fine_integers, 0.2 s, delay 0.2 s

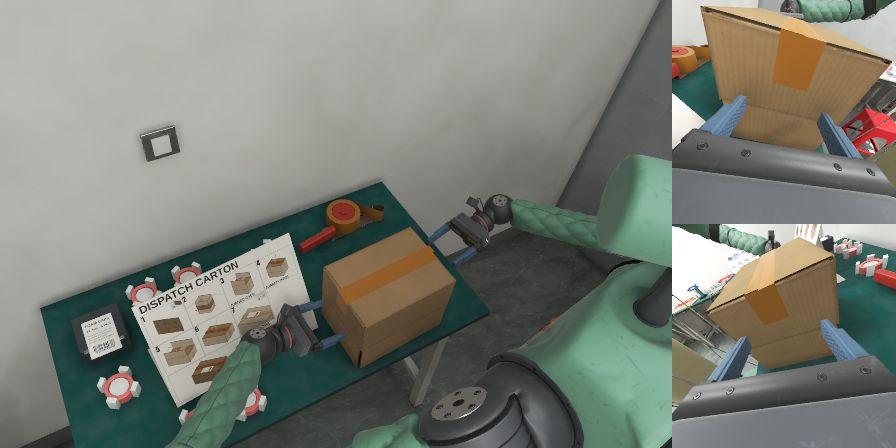R 574 -292 165, 2 96 -26, 98 -6 -16, 98. L 588 89 132, -7 -97 -23, -100 7 0, 100. Base. Camera 5 567 1375, 51 -41 -75, -59 -81 5
57364,-29181,16511,-15088,-12446,-9735,9792,58770,8884,13180,13140,-14157,10472,9985,0,0,0

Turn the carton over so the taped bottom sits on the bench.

56255,-26506,13320,-14339,-13309,-11399,10092,58809,8928,13151,13141,-14157,10476,9985,-12,-3,0
